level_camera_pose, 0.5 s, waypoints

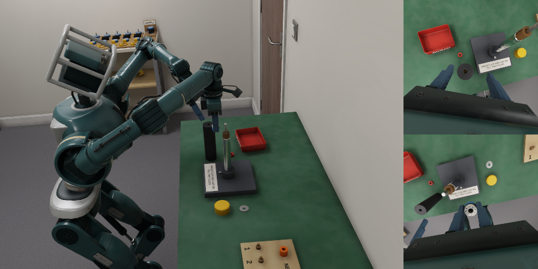R -6 725 1233, 1 100 0, 2 0 -100, 26. L -43 784 1447, 42 89 -19, -40 -1 -92, 76. Base. Camera 1015, -4 52 85, 100 8 0
R499681558501600500502500400026 L489696612542589481460499408076 B500500500

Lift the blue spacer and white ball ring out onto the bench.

R488696541500600500502500400000 L499677594535593485460500408076
